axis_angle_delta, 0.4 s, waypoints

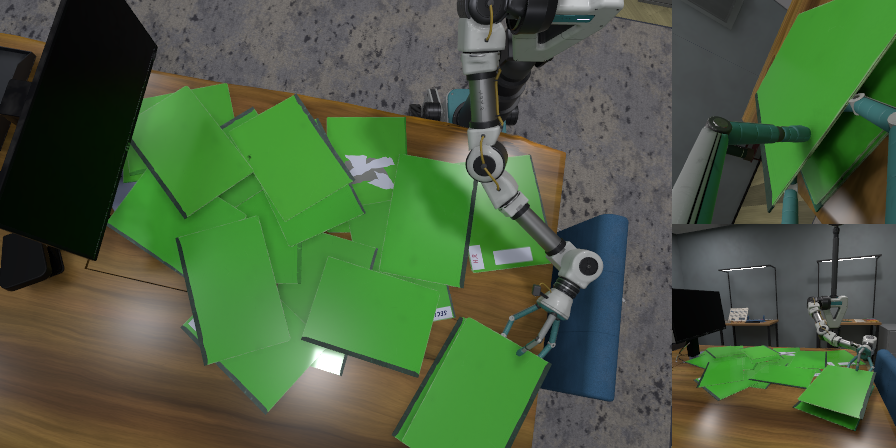R 882 -71 92, 81 -54 -24, -20 12 -97, 64, tips 0 24 183, 33 31 200, -35 30 200. Base. Camera 870 -551 1418, -25 0 -97, -1 100 1

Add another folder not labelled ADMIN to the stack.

position: -0.2 -0.7 -4.3; rotation: 0.02 0.52 -0.86 1.9; gripper: 6.2; thumb: 0.0 1.4 -1.1; index: 0.0 -1.2 0.0; middle: 0.1 -1.1 0.0
base: 0.1 0.0 0.0
